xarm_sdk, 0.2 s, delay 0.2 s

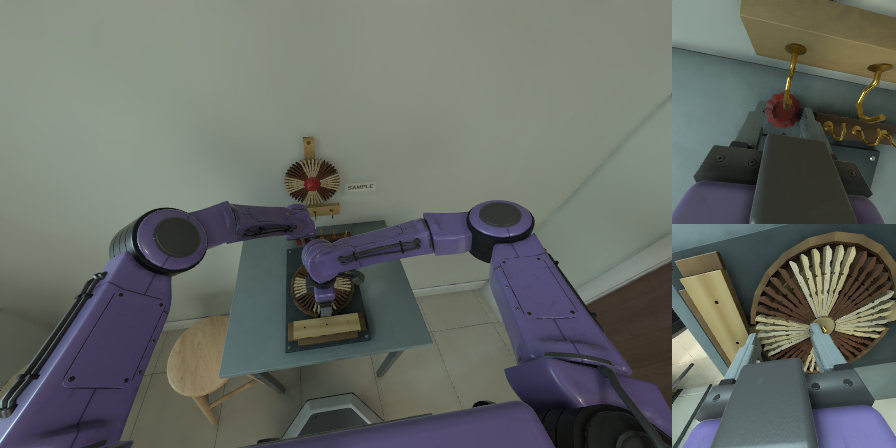R 416 -15 838, 2 0 -100, 100 1 2, 72. L 665 42 826, 45 0 -89, 1 -100 0, 52. Base. Camera 129 -10 1462, 67 -9 -73, -13 -99 0
right.set_servo_cartesian([415.8, -15.4, 837.8, 178.7, -0.1, 90.3])
right.set_gripper_position(648)
left.set_servo_cartesian([664.8, 41.9, 825.7, -180.0, -26.8, 0.3])
left.set_gripper_position(466)
base.move(0.0, 0.0, 0.0)

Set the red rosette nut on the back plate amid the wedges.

right.set_servo_cartesian([415.4, -15.4, 836.2, 178.6, -0.1, 90.3])
right.set_gripper_position(784)
left.set_servo_cartesian([666.0, 41.9, 824.1, -180.0, -26.9, 0.3])
left.set_gripper_position(191)
base.move(-0.1, 0.0, 0.0)
